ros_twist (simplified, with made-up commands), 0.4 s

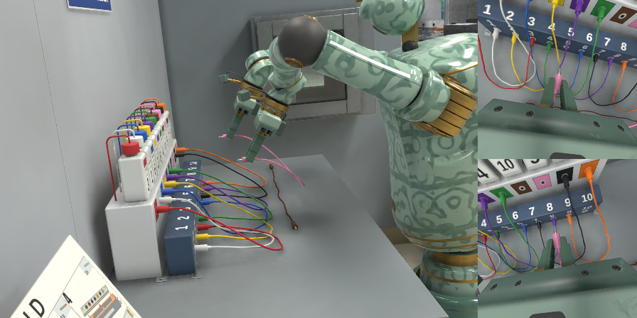R 582 -159 194, 50 6 -87, 14 -99 1, 12. L 509 43 175, 50 7 -86, 14 -99 0, 12. Base. Camera 375 1320 504, 12 -96 -25, -99 -10 -9

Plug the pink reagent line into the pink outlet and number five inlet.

right_twist: {linear: {x: 0.157, y: 0.044, z: -0.086}, angular: {x: 0.01, y: 0.00, z: -0.01}}
right_gripper: {position: 0.000}
left_twist: {linear: {x: 0.119, y: 0.008, z: -0.180}, angular: {x: 0.00, y: 0.00, z: 0.00}}
left_gripper: {position: 0.000}
cmd_vel: {linear: {x: 0.000, y: 0.000}, angular: {z: 0.000}}
